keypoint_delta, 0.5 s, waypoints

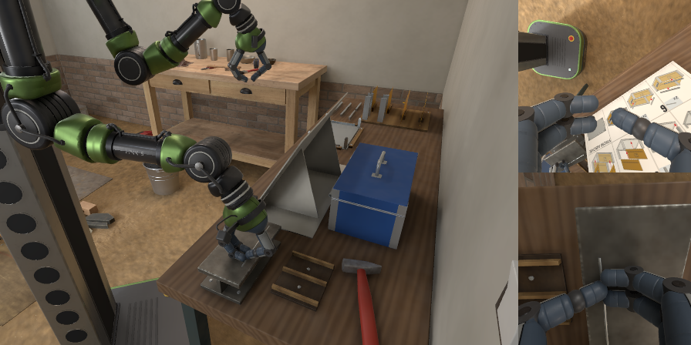R -33 493 497, 0 100 0, -91 0 41, 0, tips 0 -6 127, 12 5 130, -12 5 130. L -36 238 982, -8 100 -2, 94 9 32, 12, tips 0 15 129, 12 -14 131, -12 -14 131. Base. Camera 551, -1 50 87, 100 2 0

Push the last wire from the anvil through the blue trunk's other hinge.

R501483501499500499500500499t500510494i500491495m500491495 L501500500495500499504501502t500500500i500500500m500500500 B500499500
